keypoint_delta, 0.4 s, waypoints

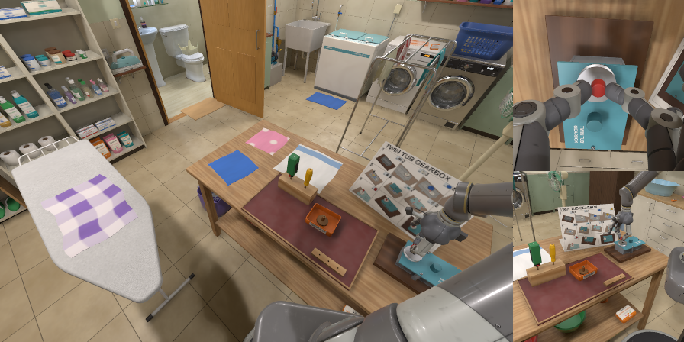R 587 742 346, -1 100 -1, 66 1 75, 14, tips 0 -20 176, 30 98 175, 0 17 178, -30 98 175. Base. Camera 1680, 0 71 70, 100 0 0

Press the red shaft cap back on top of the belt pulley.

R508505490509500509490500488t500507498i500500500m500489496r500500500 B500500500
